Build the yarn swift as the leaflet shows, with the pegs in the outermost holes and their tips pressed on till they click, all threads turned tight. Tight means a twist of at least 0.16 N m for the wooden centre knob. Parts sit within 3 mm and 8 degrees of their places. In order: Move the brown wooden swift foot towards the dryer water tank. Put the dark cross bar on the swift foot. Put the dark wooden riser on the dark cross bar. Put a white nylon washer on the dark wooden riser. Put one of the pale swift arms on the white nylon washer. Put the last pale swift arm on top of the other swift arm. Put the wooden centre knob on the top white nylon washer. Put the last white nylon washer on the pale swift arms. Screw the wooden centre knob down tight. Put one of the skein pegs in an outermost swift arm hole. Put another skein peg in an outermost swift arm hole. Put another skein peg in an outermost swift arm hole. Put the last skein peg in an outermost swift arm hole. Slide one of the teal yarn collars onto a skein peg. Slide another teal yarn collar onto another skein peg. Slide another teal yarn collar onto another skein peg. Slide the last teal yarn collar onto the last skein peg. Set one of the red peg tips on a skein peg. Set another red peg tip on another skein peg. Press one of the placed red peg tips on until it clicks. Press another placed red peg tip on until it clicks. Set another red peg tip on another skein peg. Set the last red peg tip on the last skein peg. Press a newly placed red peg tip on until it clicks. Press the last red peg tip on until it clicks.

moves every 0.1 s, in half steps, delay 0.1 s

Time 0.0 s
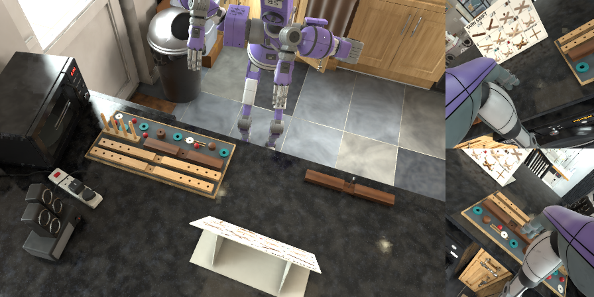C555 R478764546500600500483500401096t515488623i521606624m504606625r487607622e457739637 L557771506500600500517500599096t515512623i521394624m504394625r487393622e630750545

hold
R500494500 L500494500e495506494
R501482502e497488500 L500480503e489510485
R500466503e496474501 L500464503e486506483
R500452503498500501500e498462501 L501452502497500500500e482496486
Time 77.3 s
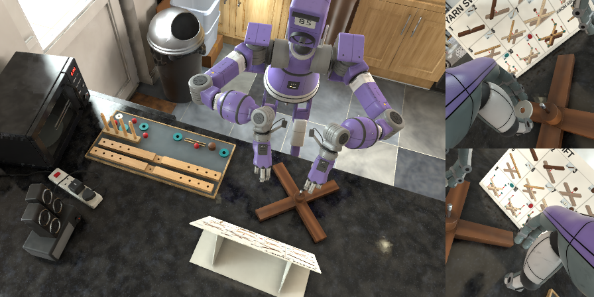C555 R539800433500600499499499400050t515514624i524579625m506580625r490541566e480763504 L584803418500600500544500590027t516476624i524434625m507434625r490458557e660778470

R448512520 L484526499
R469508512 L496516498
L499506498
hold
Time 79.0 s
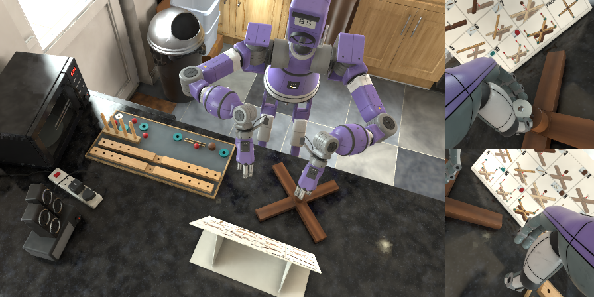C555 R526803437500600500500500400050t515514624i524579625m506580625r490541566e471765514 L578813418500600500545500589024t516475624i524434625m507437625r490458557e656782470

L500494500i499505499m500499500
L500486500r500500502
L510478497e509482499
L528472495500498500500
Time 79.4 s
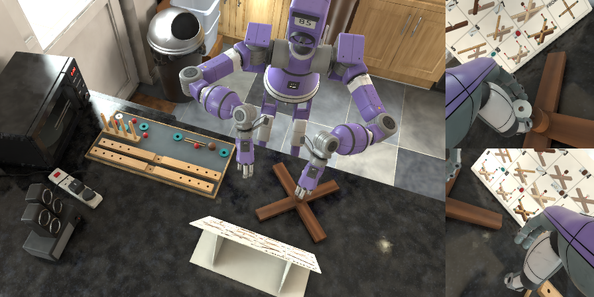C555 R526803437500600500500500400050t515514624i524579625m506580625r490541566e471765514 L579811418500600500545500589025t515475624i524434626m507437624r490458559e656782470

L553474491500494500500
L575486488500492500500
L588506486500492500500
R500500500 L587530487500494500500
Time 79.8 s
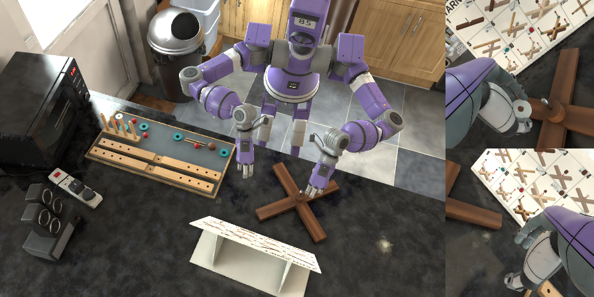C555 R526803437500600500500500400050t515514624i524579625m506580625r490541566e471765514 L590806416500600500541500591025t515475624i524434626m507437624r490458560e664779472

L584552486500492500500
L575568488500492500500
L563572489500494500500e539516534
L547568490e528514525
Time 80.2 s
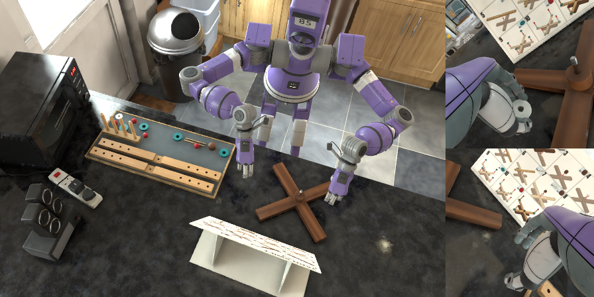C555 R526803437500600500500500400050t515514624i524579625m506580625r490541566e471765514 L608817413500600500536500593025t515475624i524434626m507437624r490458560e676783480

L531558495500498500500e516516518
L513540498e507510510
L503520500e501506504
hold
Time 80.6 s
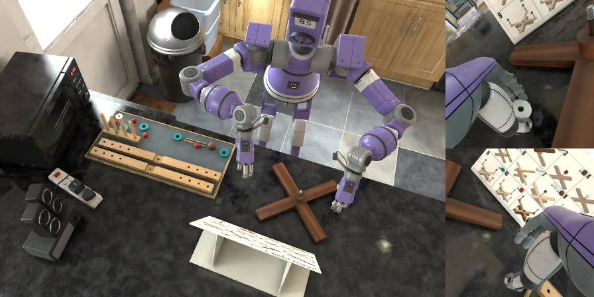C555 R526803437500600499500499400050t515514624i524579625m506580625r490541566e471765514 L615829411500600500535500594025t515475624i524434626m507437624r490458560e680785485

hold
hold
hold
L502506499
L503512498
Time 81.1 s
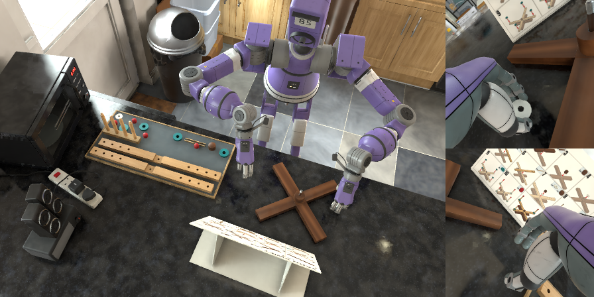C555 R526803437500600500500500400050t515514624i524579625m506580625r490541566e471765514 L615830412500600500535500594025t515475624i524434626m507437624r490458560e680786485

L506514495
L506510495
L505506496
L502502499
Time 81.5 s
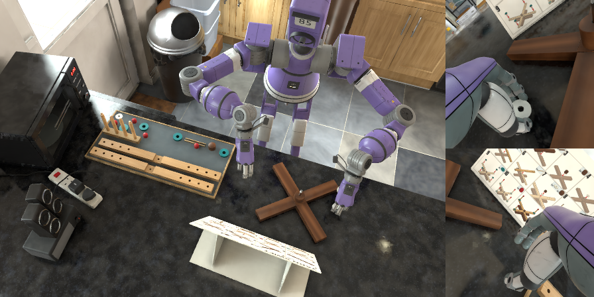C555 R526803437500600500500500400050t515514624i524579625m506580625r490541566e471765514 L616833411500600500535500594025t515475624i524434626m507437624r490458560e680787485

hold
Lt502495499m500501500r500501501
L500496500t502497499i500503499
L500476500t500499500i500501500m500501500r499500500
L500454500t499500500i500499500m500499500r500499499
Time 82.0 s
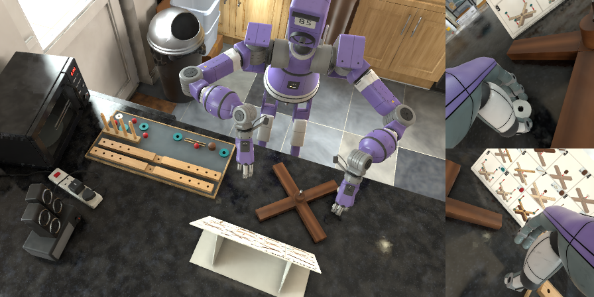C555 R526803437500600500500500400050t515514624i524579625m506580625r490541566e471765514 L616832411500600500535500594025t515475624i524434626m507437625r490459561e680787485

L500444500t499501500m500498500
L500446500t500502500i500498500m500497500
L500468500t500503500i500498500m500496500
Lt500506500i500493500m500492500r500501501
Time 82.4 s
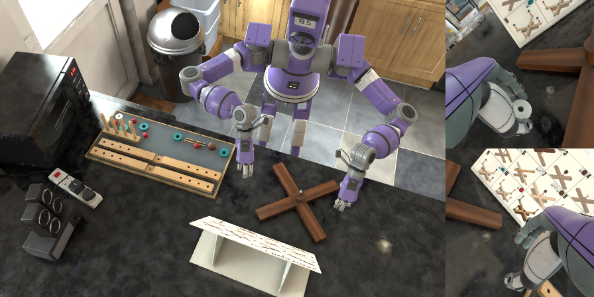C555 R526803437500600500500500400050t515514624i524579625m506580625r490541566e471765514 L616822411500600500535500594028t515477624i524432626m507435625r490458560e680783484

Lt500505500i500492499m500491500r500501503
Lt500502500r500501505
Li500498500m500496501r500501504
Lr500501503
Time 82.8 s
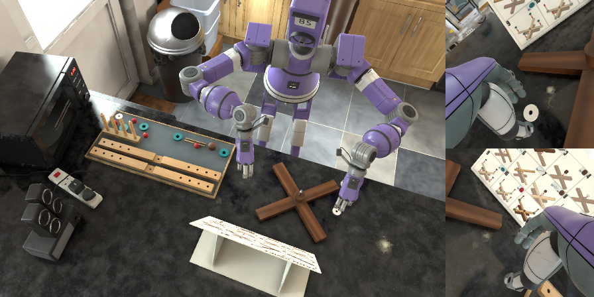C555 R526803437500600500500500400050t515514624i524579625m506580625r490541566e471765514 L616820411500600500535500594041t515482624i524425625m507426625r490459563e680782484

hold
Li499500500r500500501
Lt500505501i499494501m499506497
Lt500515502i496483502m498519485
Lt500524500i495476500m499530466
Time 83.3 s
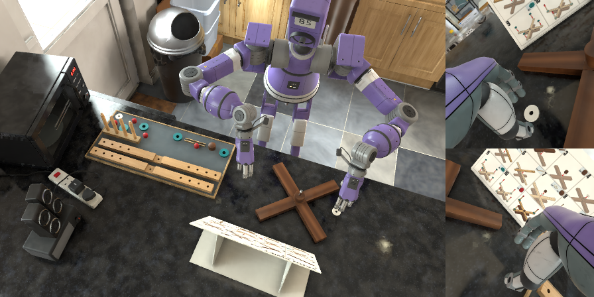C555 R526803437500600500500500400050t515514624i524579625m506580625r490541566e471765514 L616820411500600500535500594044t515484625i523421626m506428624r490460566e680782484

Lt500525498i494477497m501525459
Lt501517497i495486496m501512466
Lm501502485
Li498498499m500501494
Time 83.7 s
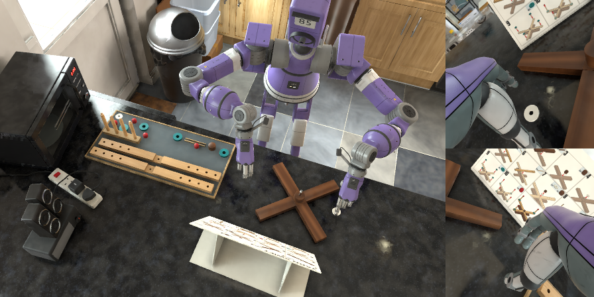C555 R526803437500600500500500400050t515514624i524579625m506580625r490541566e471765514 L616820411500600500535500594069t515511623i516396624m506457579r490460566e680783484

Lm500500497
L502504496501500502500t500492501i500504501
L507518485503498510500t500486501i500508501
L510532476506498518500t500485500i500512501
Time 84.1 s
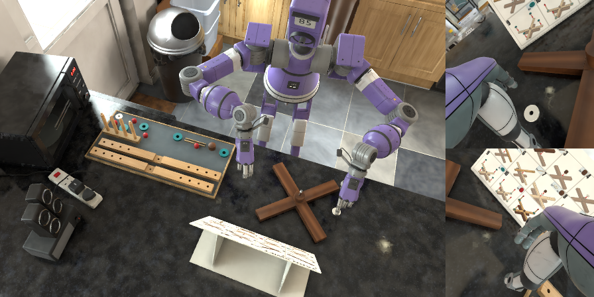C555 R526803437500600500500499400050t515514624i524579625m506580625r490541566e471765514 L616821410498600501535500594065t515508624i515399625m506457575r490460566e680783484

L512538472508498521500t500488494
L510534476507498520500t500488487
L505520486t500489484i500506491
Lt501490488i500509486
